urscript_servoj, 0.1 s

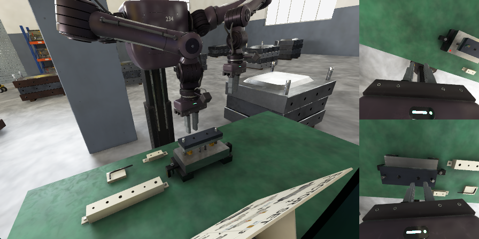R joints 92 19 -107 99 -73 -1 160, 434 -38 172, 0 0 -100, 16 -99 0, 22. L joints 127 59 -133 135 -70 6 -5, 342 236 245, 0 0 -100, 26 -97 0, 25. Torso joints 851. Base. Camera 901 -290 481, -82 36 -45, 44 90 -7
servoj([1.6111, 0.3362, -1.8667, 1.7292, -1.2815, -0.0116, 2.7958]) # right
rq_move(204) # right
servoj([2.2201, 1.0310, -2.3132, 2.3624, -1.2293, 0.1054, -0.0812]) # left
rq_move(197) # left
set_torso([0.851])
set_base([0.000, 0.000, 0.0000])

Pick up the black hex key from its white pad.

servoj([1.6451, 0.4179, -1.8984, 1.8333, -1.2628, -0.0143, 2.6810]) # right
servoj([2.2224, 1.0283, -2.3101, 2.3630, -1.2309, 0.1097, -0.0780]) # left
set_torso([0.850])
set_base([0.000, 0.000, -0.0002])
